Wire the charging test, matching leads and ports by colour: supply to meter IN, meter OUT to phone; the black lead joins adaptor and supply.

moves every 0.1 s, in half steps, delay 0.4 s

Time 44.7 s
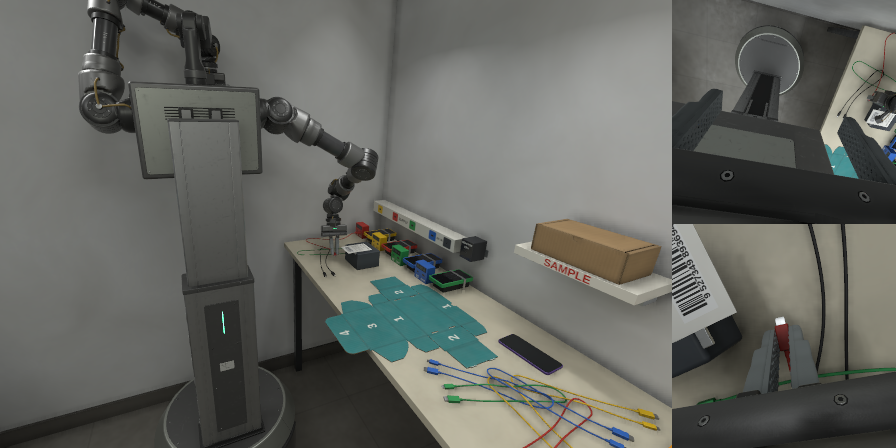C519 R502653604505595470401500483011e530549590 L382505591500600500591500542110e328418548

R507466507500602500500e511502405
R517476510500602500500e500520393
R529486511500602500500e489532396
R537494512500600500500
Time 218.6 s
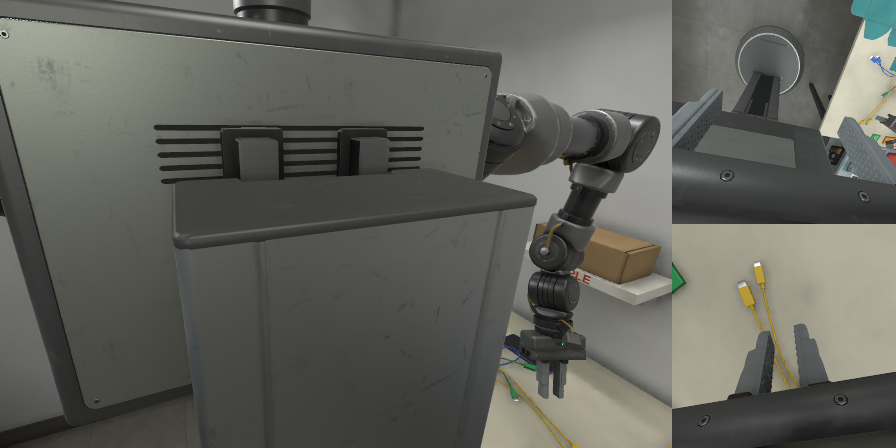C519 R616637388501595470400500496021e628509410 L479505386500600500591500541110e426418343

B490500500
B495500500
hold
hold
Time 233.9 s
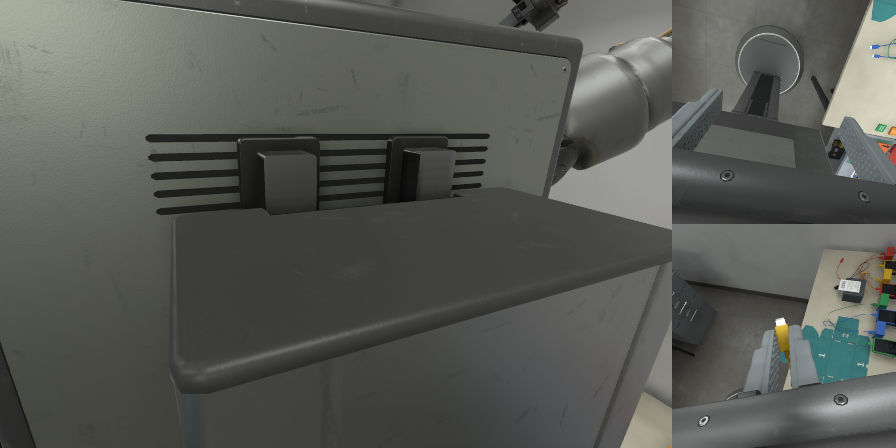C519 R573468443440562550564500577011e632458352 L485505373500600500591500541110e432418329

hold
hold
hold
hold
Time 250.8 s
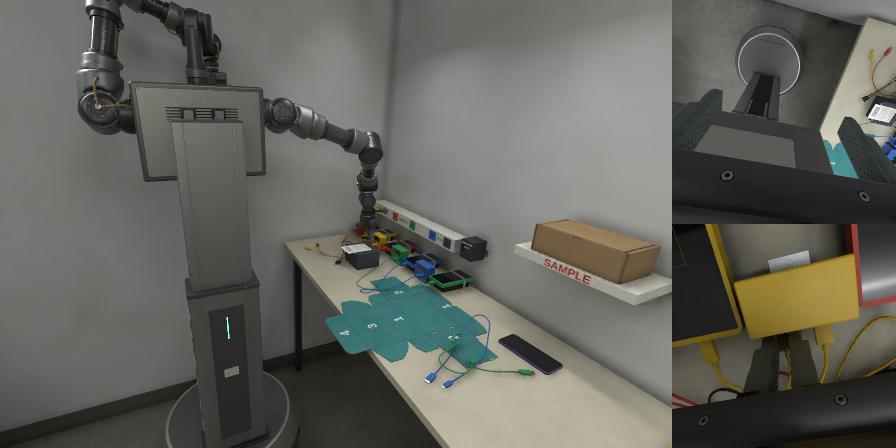C519 R547653643516598508543500409011e535536600 L385505584500600500590500543110e333418540

R525500511503500492500
R527500513
R529500513
hold
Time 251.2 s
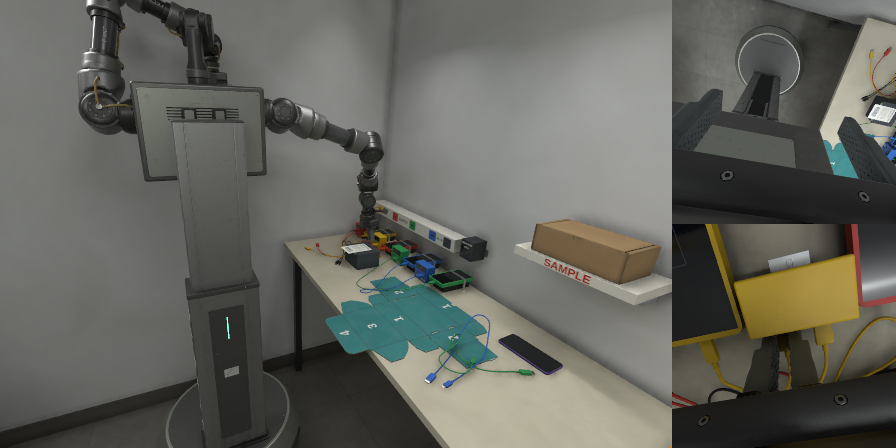C519 R547653643516598508543500410011e535536600 L386505584500600500590500543110e333418540

hold
hold
R521500510
R517500508503502494500
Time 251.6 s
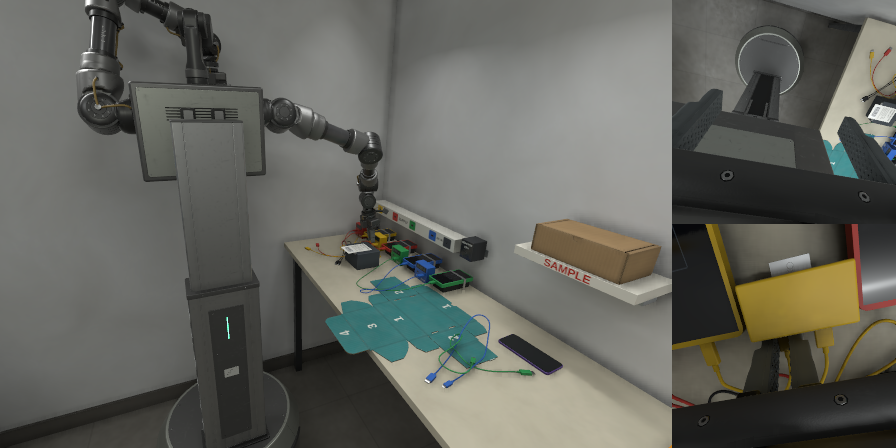C519 R547654643516598508543500410011e534537600 L385505583500600500590500543110e333418540

R511500505500500496500
R506500503500500498500
R502498500
R500498500500500500510
R498498500500500500506
hold
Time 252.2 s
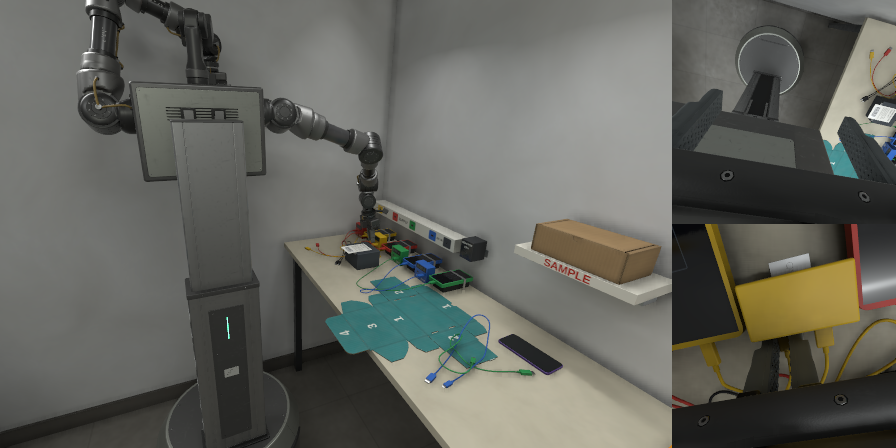C519 R547654643516598508542500409011e535536600 L386505584500600500590500543110e333418540

hold
hold
R498502498
R496504498
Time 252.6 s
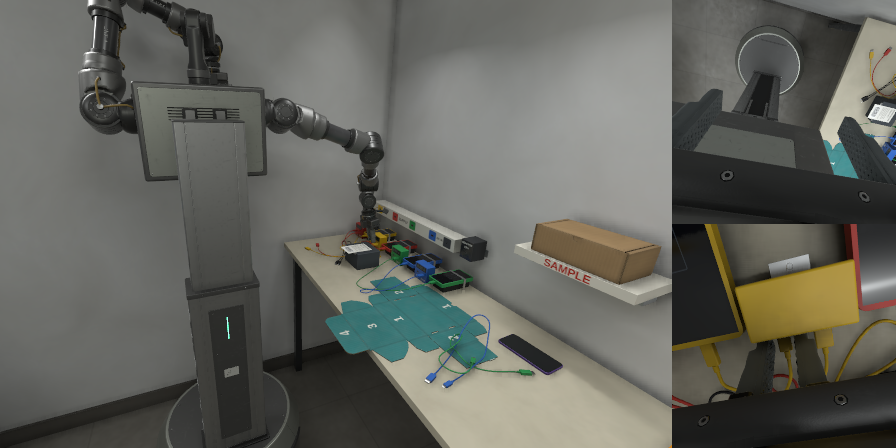C519 R548653643516598508542500409017e535536600 L386505584500600500590500543110e333418540

R494506495
R494504497
hold
R498500500
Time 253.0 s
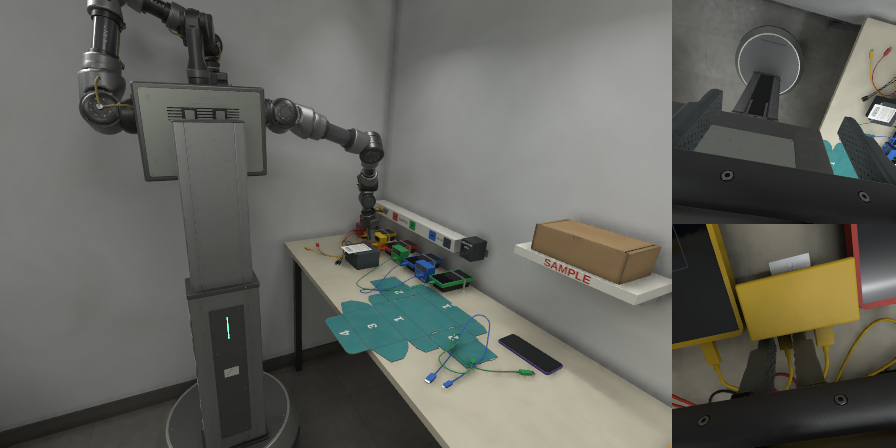C519 R547653643517598508542500409017e535536600 L386505584500600500590500543110e333418540

R500500500500500500483
hold
hold
hold
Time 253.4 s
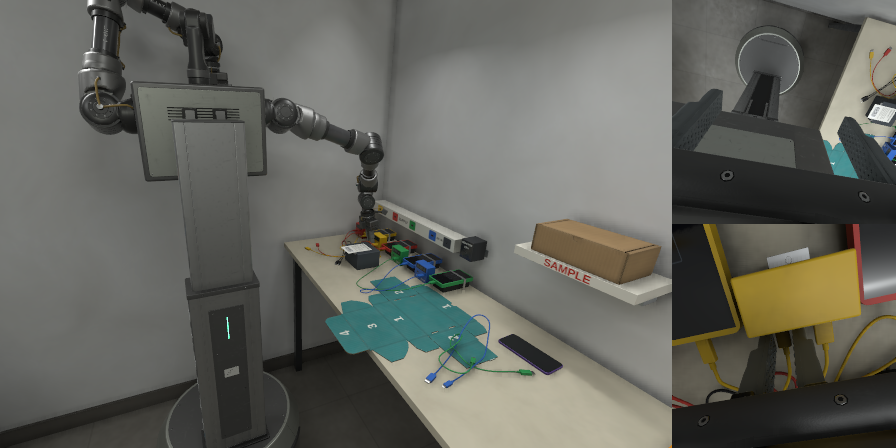C519 R546654643517598508542500409017e535536599 L386505584500600500590500543110e333418540

hold
hold
R502500500
R506500503
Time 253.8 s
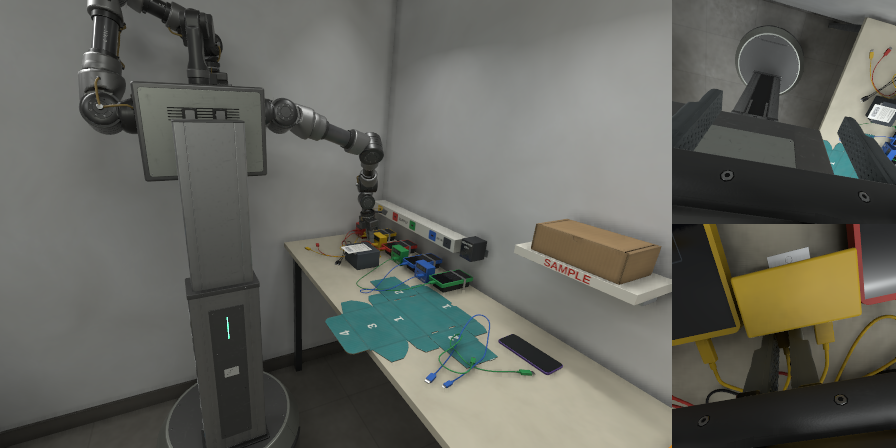C519 R546654643517598508543500409011e535537599 L386505584500600500590500543110e333418540

R511500505500500498500
R517500508502500496500
R523500511503500494500
R529500513503500492500
R532500516
R534500516505502491500
hold
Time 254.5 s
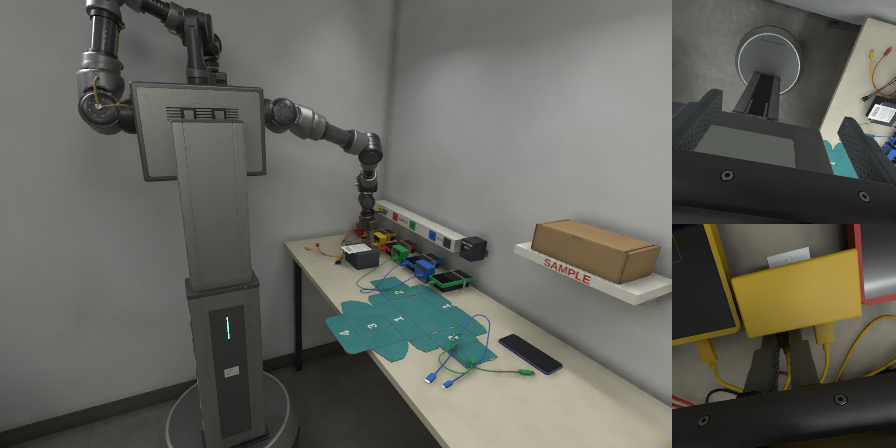C519 R546654643516598508543500410011e534537599 L386505584500600500590500543110e333418540

hold
R530500515503500492500
R528500515
R523500511503500494500
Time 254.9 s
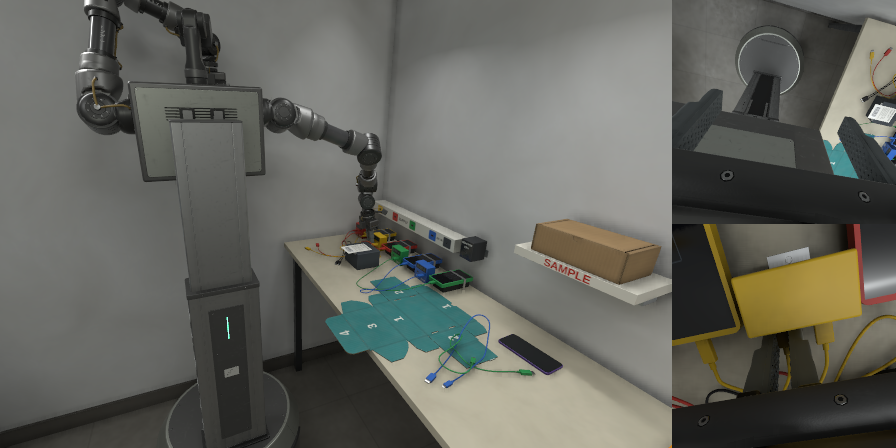C519 R546654643517598508543500409011e534538600 L385505583500600500590500543110e333418540

R515500508502500496500
R509500505502500498500
R502498500
R500498500500500500500
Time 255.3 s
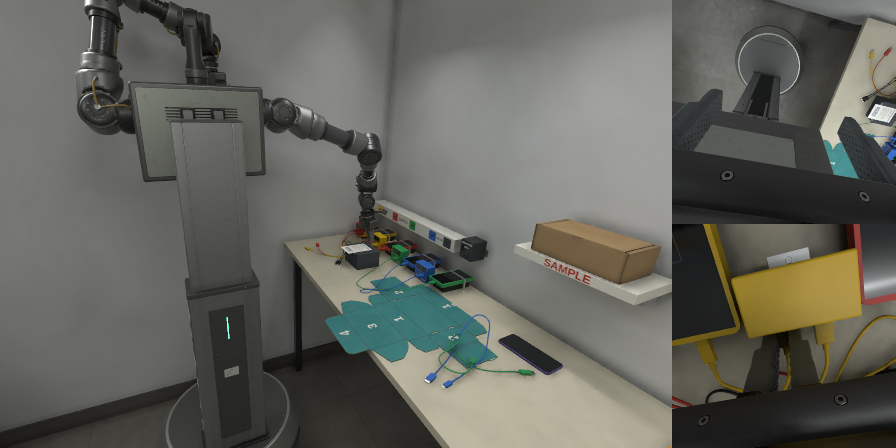C519 R546654643517598507543499410011e534538600 L385505583500600500590500543110e333418540

R498498498
R496498498
hold
hold
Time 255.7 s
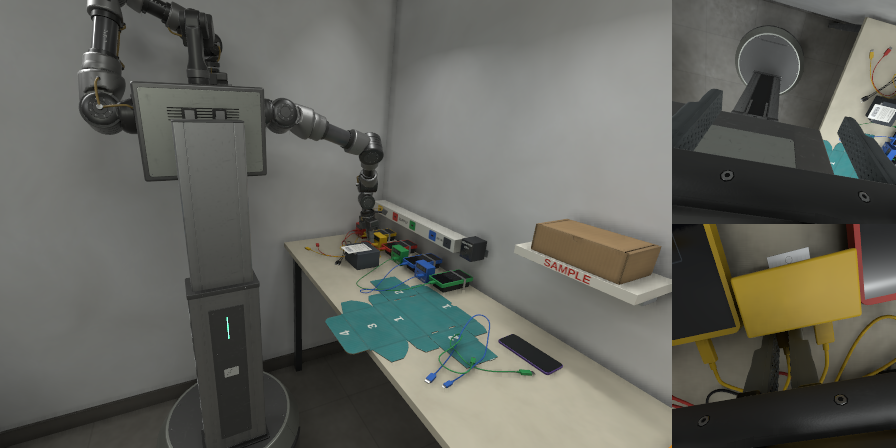C519 R546654643516598508543500409011e535537599 L386505584500600500590500543110e333418540

R496498498500500502510
R496498498500500502509
hold
hold
R498496500
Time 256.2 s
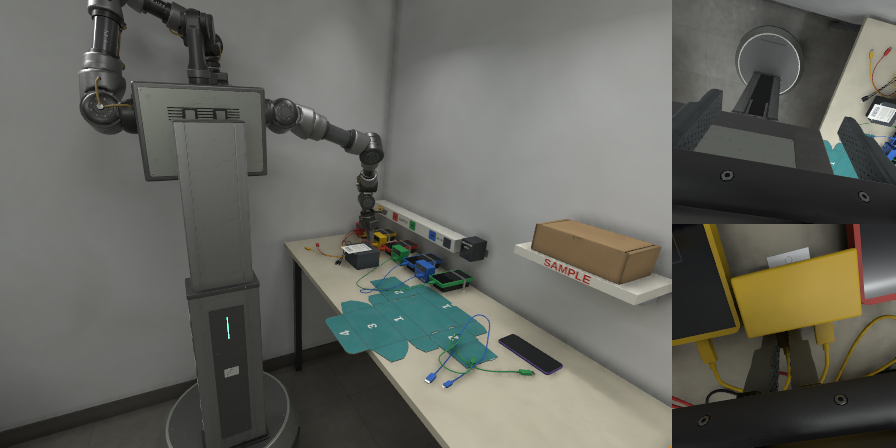C519 R546654643517598508543500409011e535537599 L386505584500600500590500543110e333418540

R492484495
R481470492500498500500
R453452485500486498500
R424444479500470498504
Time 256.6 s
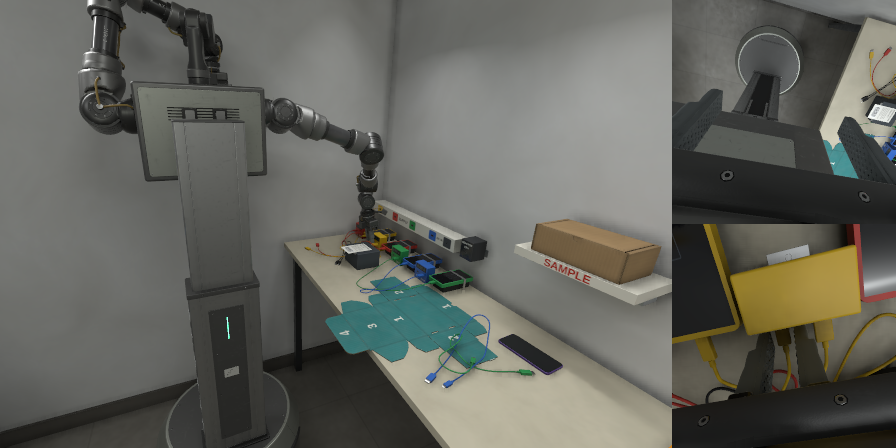C519 R546654643516598508543500410020e535536599 L386505584500600500590500543110e333418540

R398446479502444496500
R387458483502422496500
R381476487504408496500
R378494491504404496500
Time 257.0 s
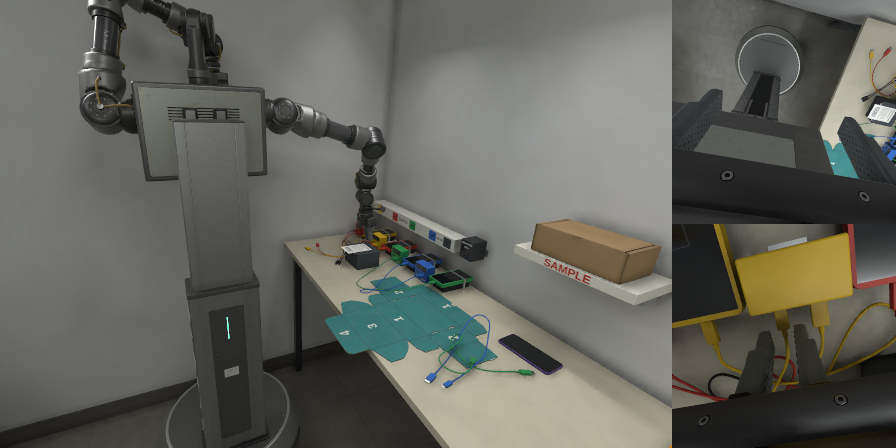C519 R542649641516598508545500411020e536529600 L387505584500600500590500543110e333418540

R377512488506402497500
R376518490506400499500
R377520488506402501500
R373520486506402501500e492562485
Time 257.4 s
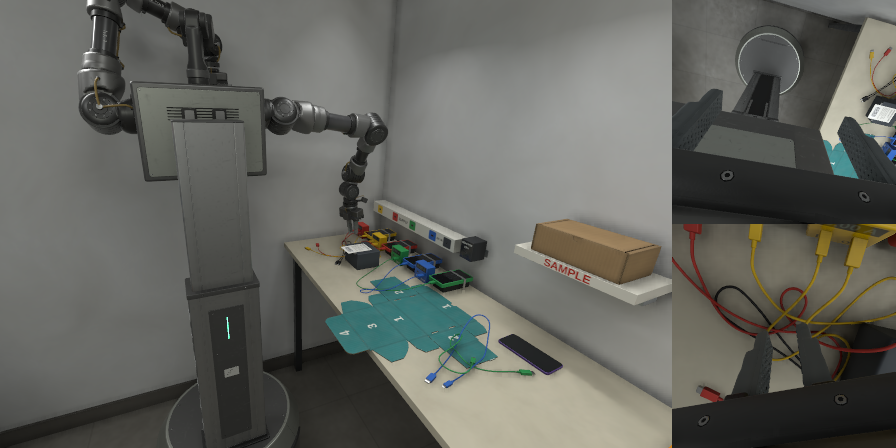C519 R521640638513598517581500441024e537518605 L386505584500600500590500543110e333418540

R373520484508402503500e487564487
R383520487506408503500
R409516488504428502500
R439510491504450502500
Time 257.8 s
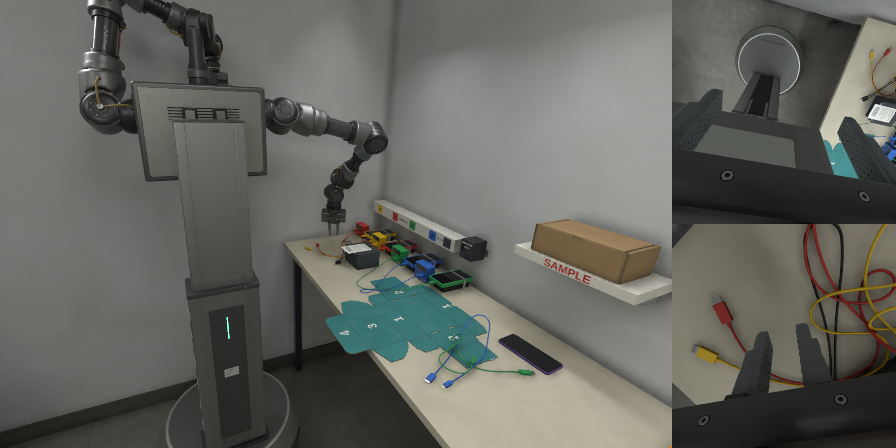C519 R497643635499597526600500504024e537528600 L386505584500600500590500543110e333418540

R468504494502474502500
hold
R498500500
hold
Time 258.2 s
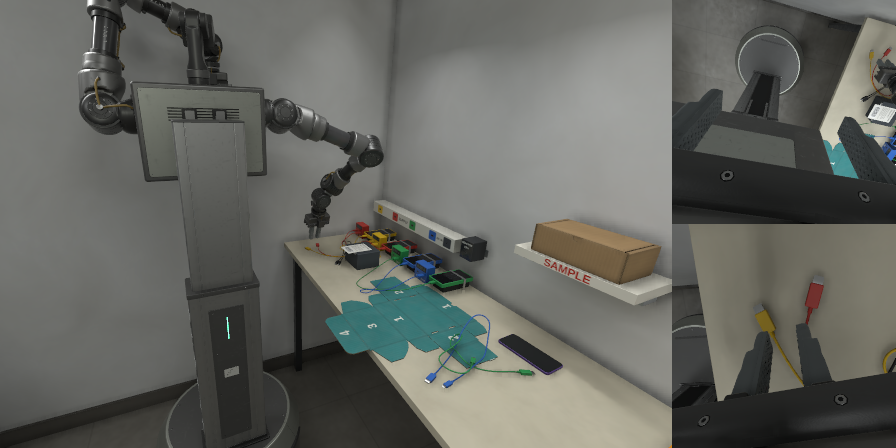C519 R475647633483595524580500559024e534540598 L386505584500600500590500543110e333418540

hold
R500512498500496500500
R500526498500492500500
R498544498500488500500
R496552500500486500500
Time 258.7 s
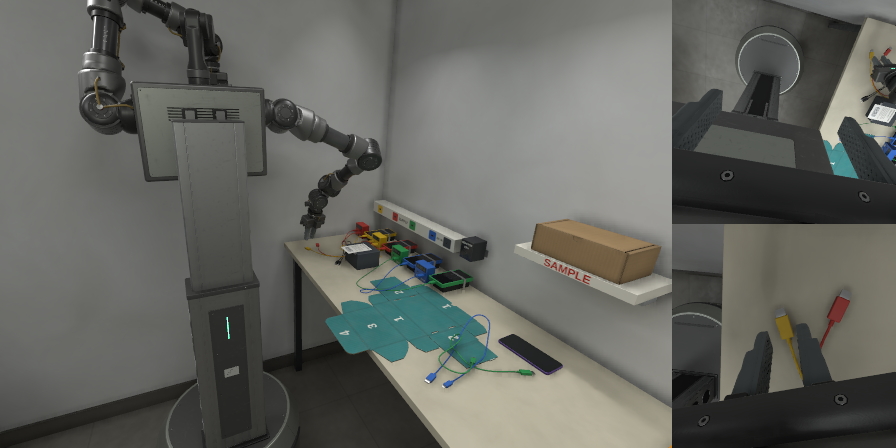C519 R470648632479595523573500568024e533542598 L386505584500600500590500543110e333418540

R496550498500488500500
R498540500
R500526498
R500516500
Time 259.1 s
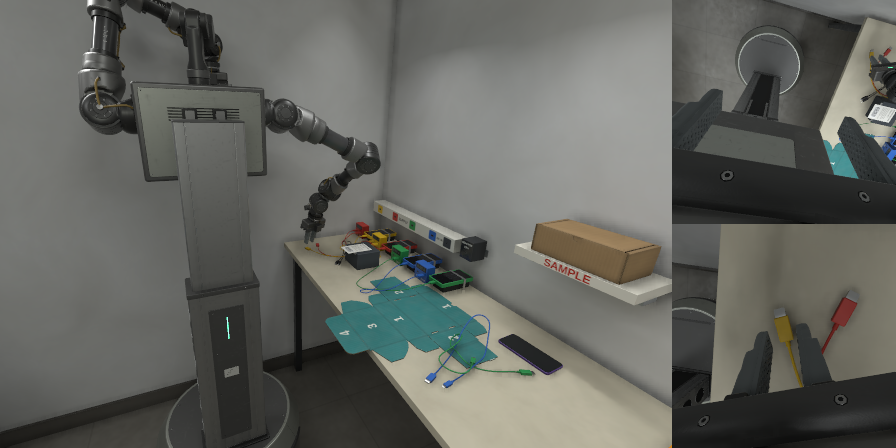C519 R470654632478595521569500572024e532546597 L386505584500600500590500543110e333418540

hold
hold
hold
R500504500498500500476
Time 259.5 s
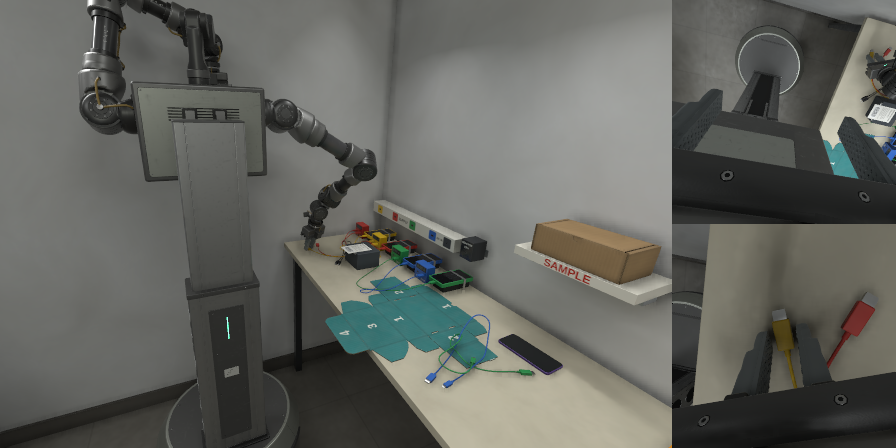C519 R470661632477595520566500575024e529552595 L386505584500600500590500543110e333418540

hold
R500504500500500500500
hold
hold
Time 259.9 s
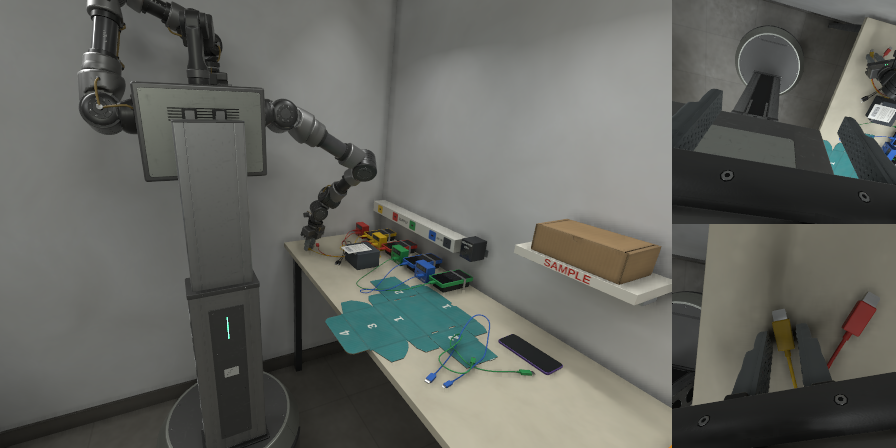C519 R470661631477595520566500575024e529553595 L386505584500600500590500543110e333418540

hold
hold
hold
R500486500
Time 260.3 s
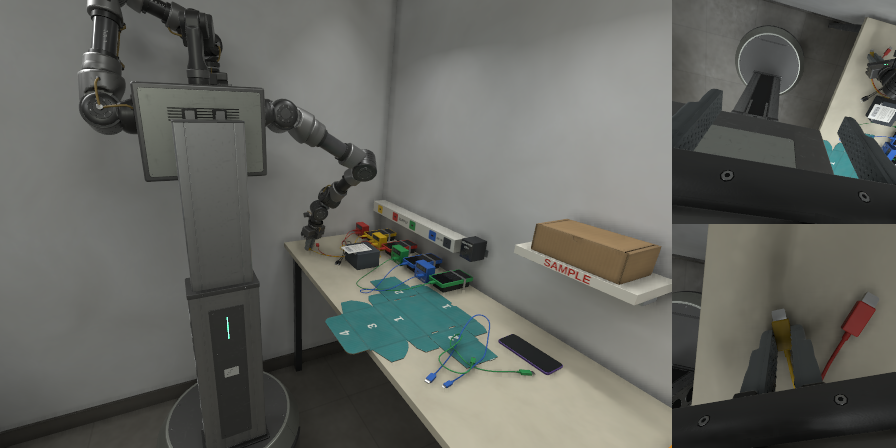C519 R470661632477595520566500575015e529553595 L386505584500600500590500543110e333418540

R504464502500504500500
R520434516500520500500
R539416528500540500500
R559412547500562500500
R574416557500578500500
R585420564500588500500
R587422564500590500500
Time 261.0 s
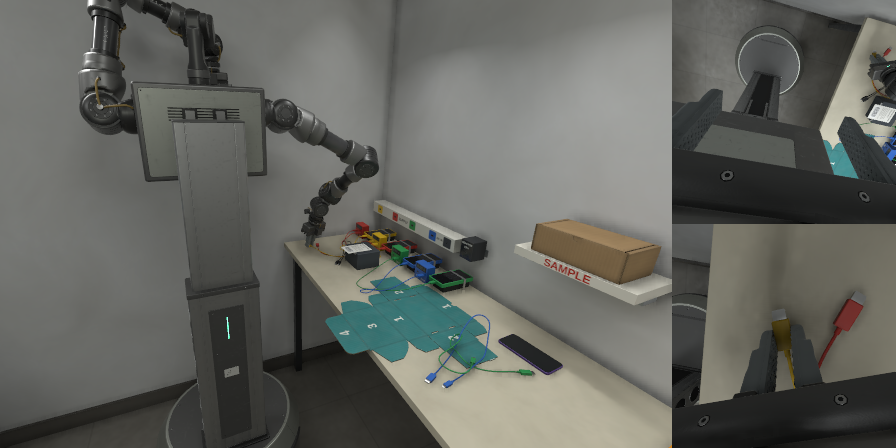C519 R472655633478595521569500572015e531547596 L386505584500600500590500543110e333418540

R589426564500590500500
R591432564500590500500
R597444567500592500500
R599458569498592500500
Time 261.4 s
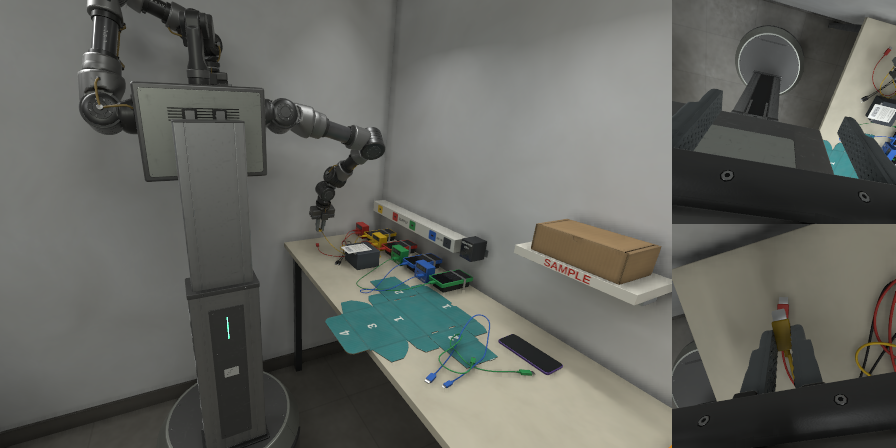C519 R485638643490595529595500531015e536529602 L386505584500600500590500543110e333418540

R604468574500592500500
R606476576500590498500
R607484572500582498500
R605492566498572500500
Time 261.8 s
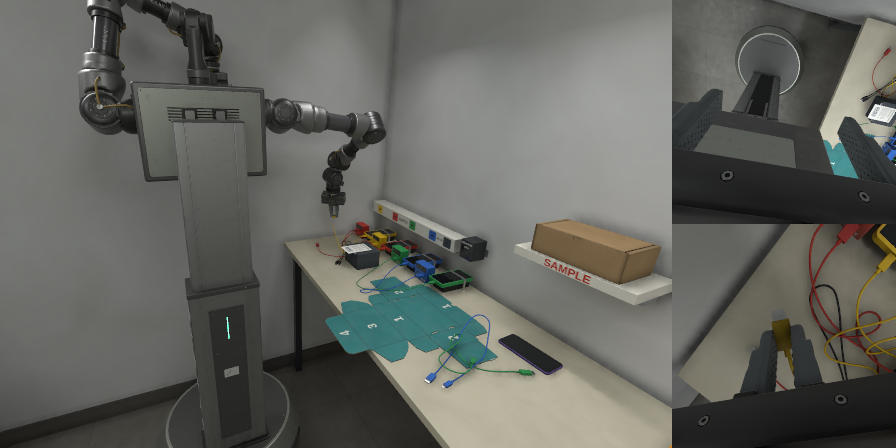C519 R503625656508595529596501472015e535517607 L386505584500600500590500543110e333418540

R602504560500550500500
R599516551500528500500
R580520539500512498500
R555516526
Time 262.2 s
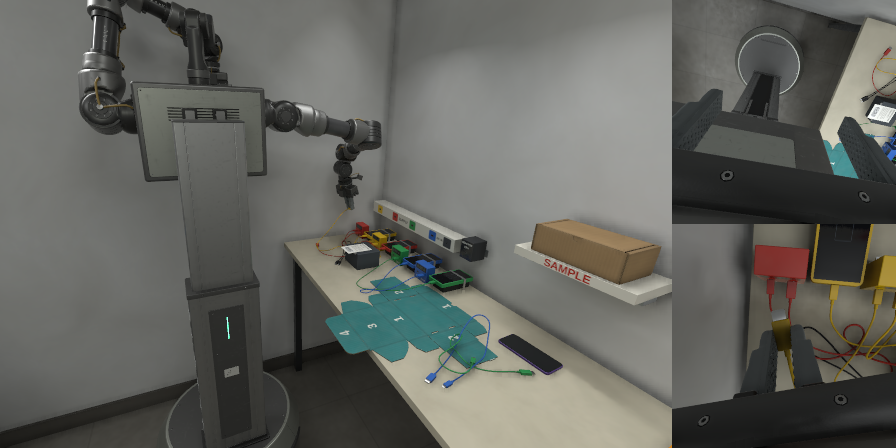C519 R521620669522595521568500427015e533526609 L386505584500600500590500543110e333418540

R529510513
hold
hold
hold
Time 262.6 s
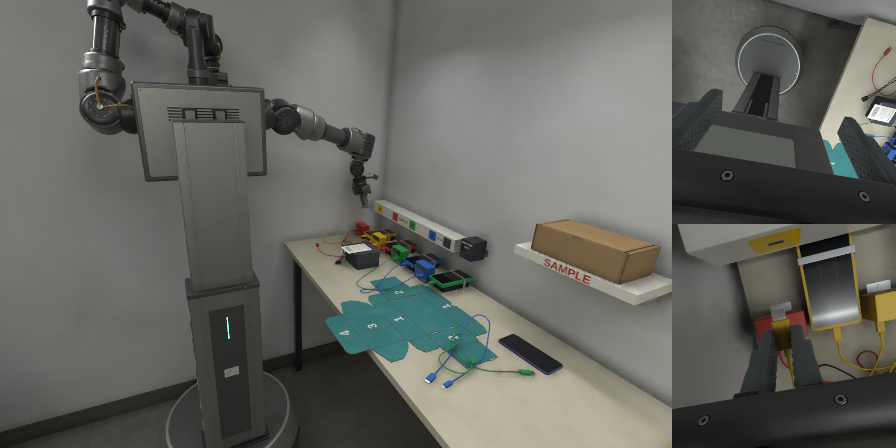C519 R542621681526596512542500409015e526535615 L386505584500600500590500543110e333418540

hold
R508502501
R518504502
R528508503500498502500
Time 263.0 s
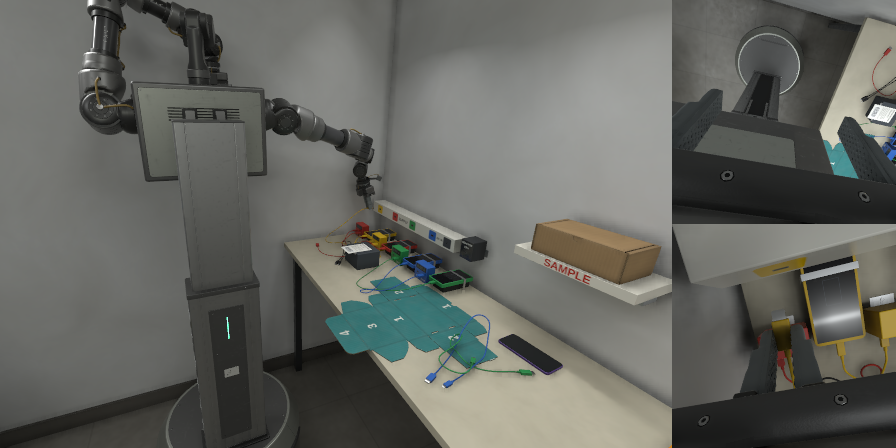C519 R546622683527595512542500409015e525537616 L386505584500600500590500543110e333418540

R534510502
R534508504
R527504507500500500500
R523502509
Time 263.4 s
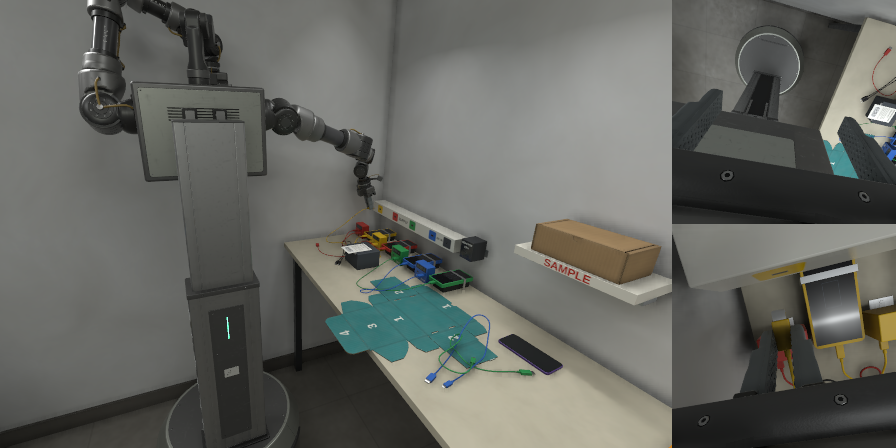C519 R548623683527595512542500409015e524537617 L386505584500600500590500543110e333418540

R521500508500500498500
R519500508
R521500510502500496500
R523500513
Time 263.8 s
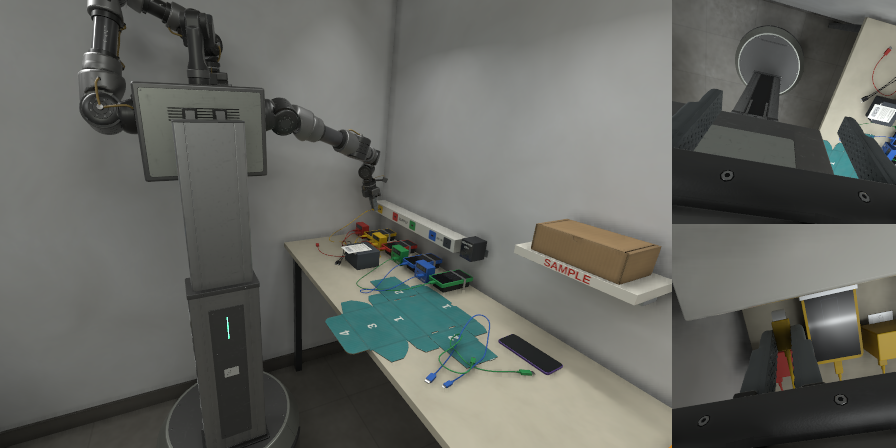C519 R553624684526596512543500410015e522538619 L386505584500600500590500543110e333418540

R523500513
R519500510
hold
hold
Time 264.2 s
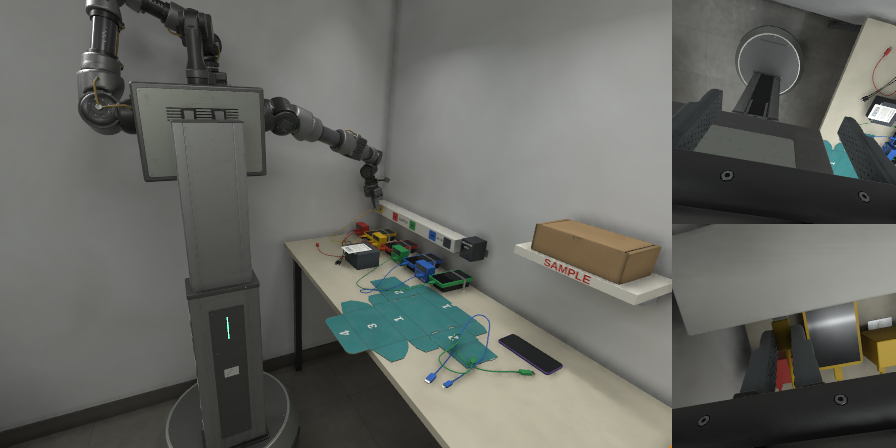C519 R556625685526596512543500410015e519538623 L386505583500600500590500543110e333418540

hold
R515500508
R511500507
R508500505502500498500
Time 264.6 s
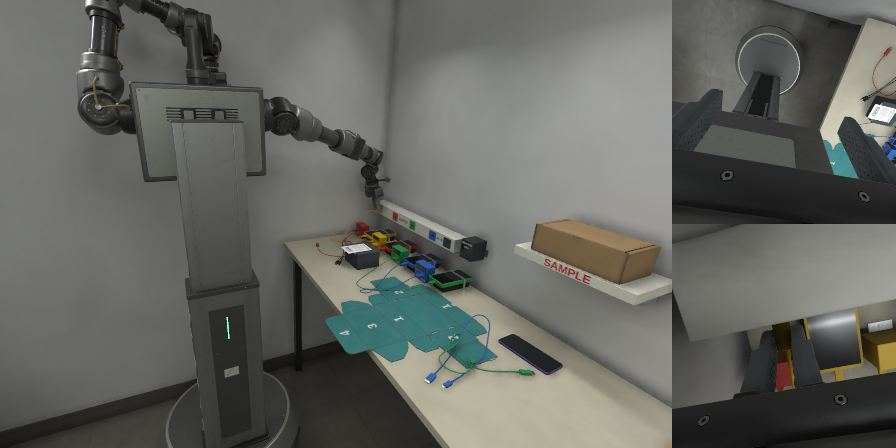C519 R557625685526596512543500410015e518538624 L385505583500600500590500543110e333418540

R502500502
R500500500500500500500
R498500500
hold
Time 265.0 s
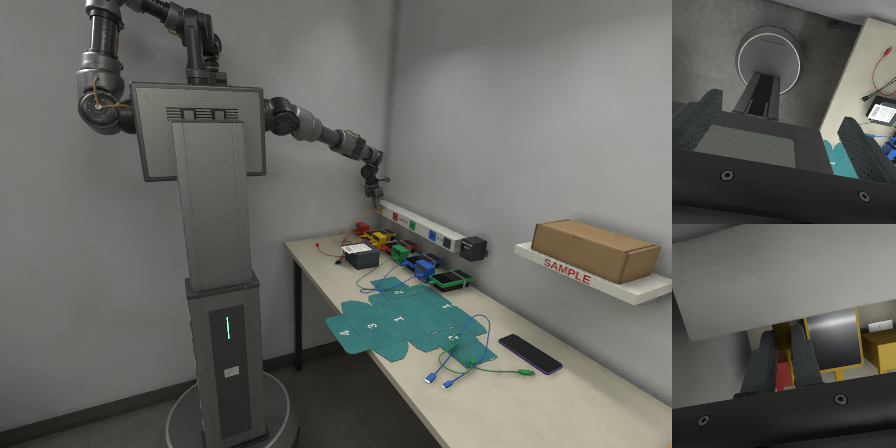C519 R557625685526596512543500410015e518538624 L386505584500600500590500543110e333418540

hold
R498500500500500502510
R498500500500500502509
hold
hold
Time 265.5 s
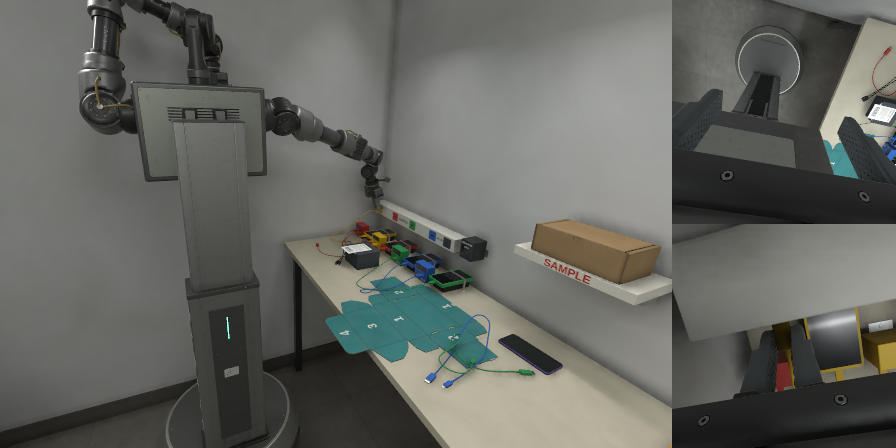C519 R557625685526596512543500409015e519538622 L386505584500600500590500543110e333418540

R498496498
R492484495
R483472490
R458464481500498500500
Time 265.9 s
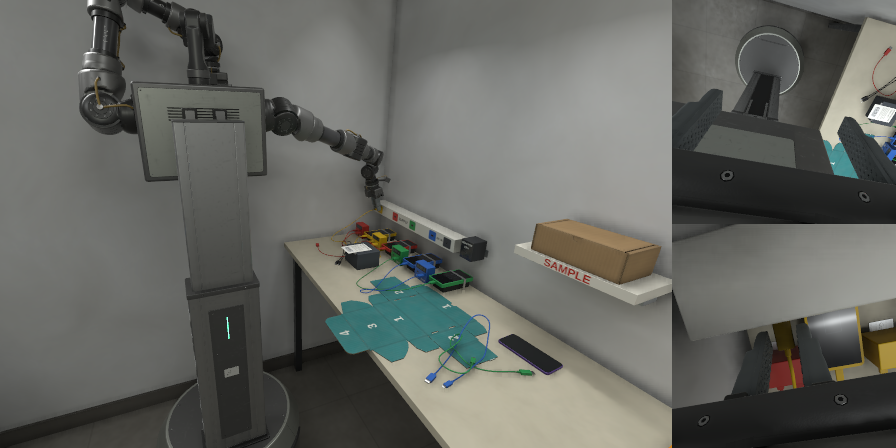C519 R557625685525596512543500410025e519538623 L386505584500600500590500543110e333418540

R431464468500494500500
R408482456500482498500e552454445
R395504446500468498500
R388526439500454500500
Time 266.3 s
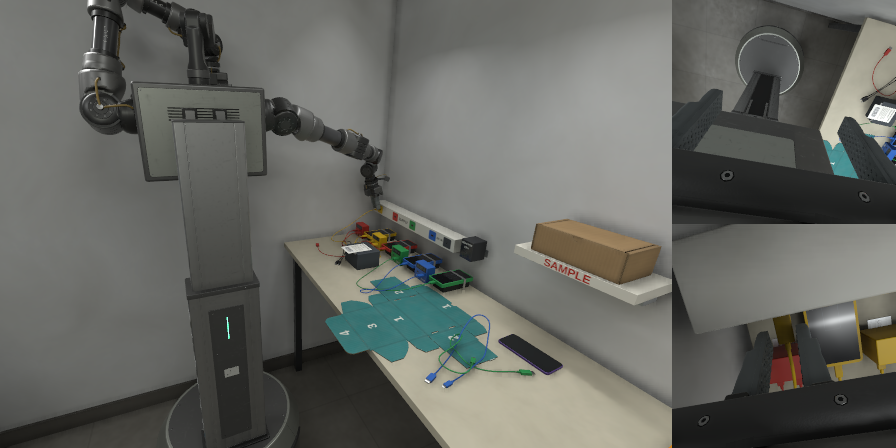C519 R556623685525596512543500410024e521537620 L386505584500600500590500543110e333418540

R384534437500444502500
R382532435500438502500
R384524435500438502500
R386530437500438502500
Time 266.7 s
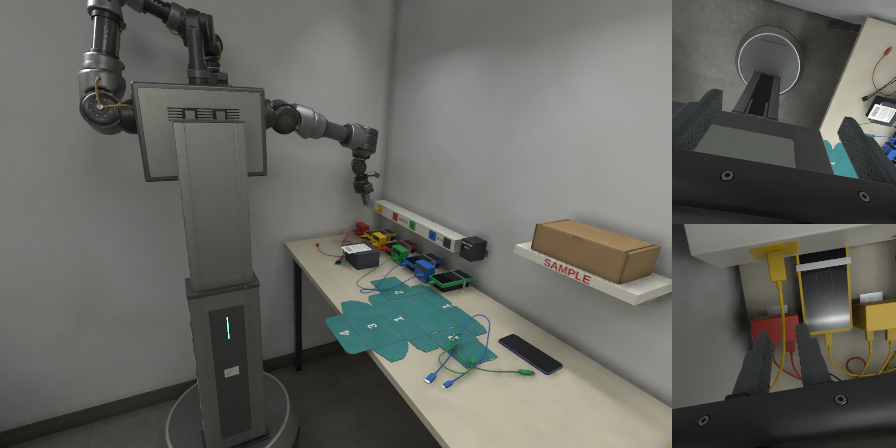C519 R543618678526596514549500413024e531529611 L386505584500600500590500543110e333419540

R390542439500436500500
R398560442502438500500
R401572445502438500500
R407578447502440502500
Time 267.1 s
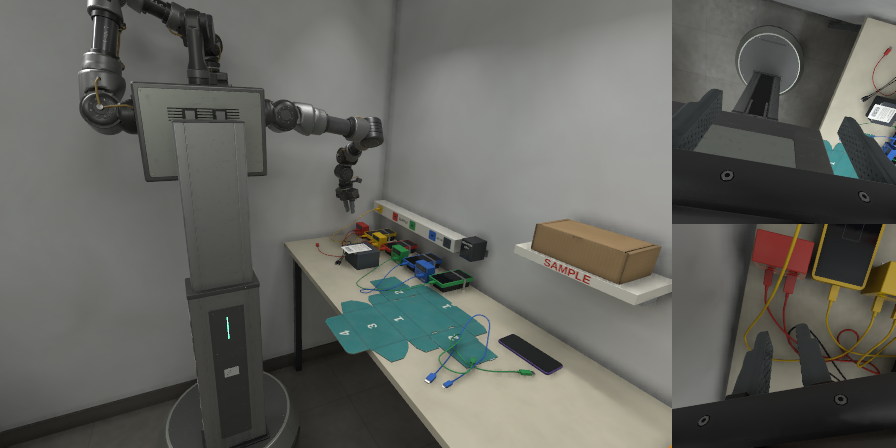C519 R518624664518595524581499441024e535521607 L386505584500600500590500543110e333418540

R411574450500442502500
R430558460500454500500
R449540472502468500500
R473520487502484500500
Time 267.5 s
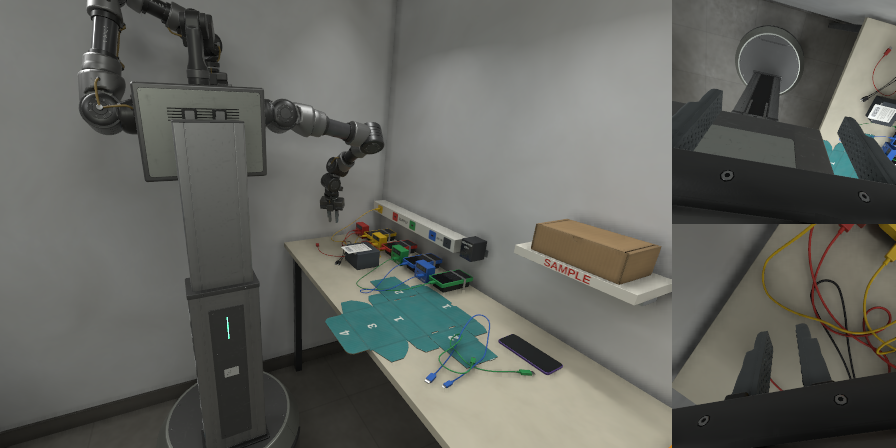C519 R498634653507595530598499479024e535529604 L386505584500600500590500543110e333418540

R491508495500494500500
hold
hold
hold
